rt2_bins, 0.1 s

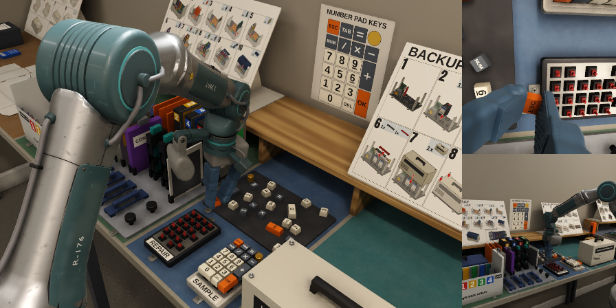R 508 261 64, -14 2 -99, -97 19 15, 14. Base. Camera 72 -344 699, 52 64 -57, 78 -63 0

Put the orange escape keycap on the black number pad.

0 121 135 126 128 129 142 230 128 128 128
